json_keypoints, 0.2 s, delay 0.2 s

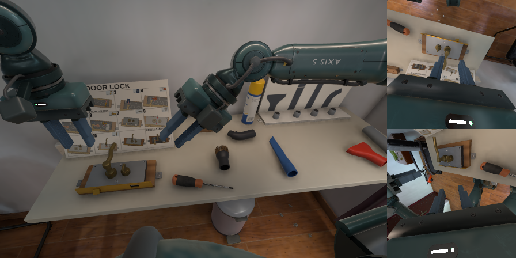R 369 -40 190, 0 71 -71, 0 -71 -71, 32. L 409 155 191, 0 0 -100, 14 99 0, 35. Base. Head -14 41. Camera 111 -21 440, 73 -19 -66, -25 -97 0
{"right": {"points": [369.5, -125.3, 275.1, 369.4, -21.9, 208.9, 369.2, -58.7, 172.0]}, "left": {"points": [409.5, 155.1, 310.8, 413.0, 182.1, 190.8, 405.5, 127.8, 190.9]}, "base": [0.0, 0.0, 0.000], "head": [-0.249, 0.720]}

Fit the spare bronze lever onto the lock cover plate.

{"right": {"points": [369.2, -125.1, 275.0, 369.2, -21.7, 208.7, 369.0, -58.5, 171.8]}, "left": {"points": [338.7, 207.5, 332.5, 342.7, 234.8, 212.6, 335.0, 180.5, 212.5]}}
